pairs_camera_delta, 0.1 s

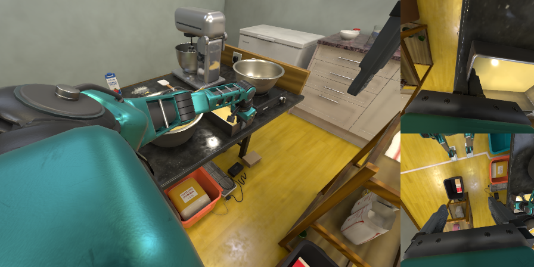R 215 -30 158, 0 73 68, -62 -54 58, 94. L 191 -40 776, 14 56 82, -62 -59 51, 7. Camera 545, 0 -73 -68

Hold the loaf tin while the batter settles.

R: position x=+0 y=+0 z=+0 | L: position x=+0 y=+0 z=+0 rotation rx=+0.6 ry=-0.3 rz=+0.1 grip=-7
